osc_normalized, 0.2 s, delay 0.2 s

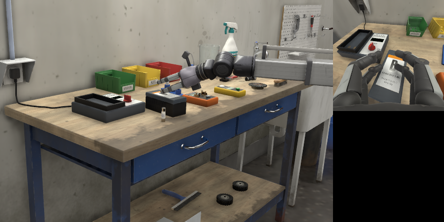R 419 -907 105, 21 -89 -42, -97 -23 0, 27, tips 18 -21 147, 18 22 147, -18 22 146, -18 -22 147. Camera 1576 50 453, -74 -61 -29, -64 77 3

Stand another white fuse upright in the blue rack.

[0.182, 0.138, -0.017, 0.008, 0.005, 0.043, 0.57, 0.000, 0.000, 0.000, 0.000, 0.000, 0.000, 0.000, 0.000, 0.000, 0.000, 0.000, 0.000]
